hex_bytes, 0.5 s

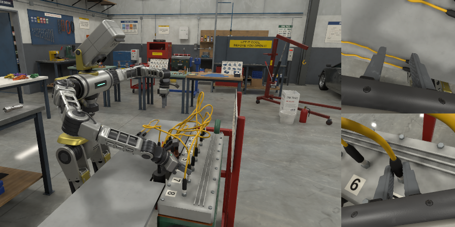R 80 525 924, 78 57 26, 32 0 -95, 17. L -35 414 1588, 0 100 0, -16 0 -99, 41. Base. Camera 610, 0 28 96, 100 -2 0

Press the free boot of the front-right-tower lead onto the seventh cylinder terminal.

76F80486E800800800FF6800800800800800800A13800800800
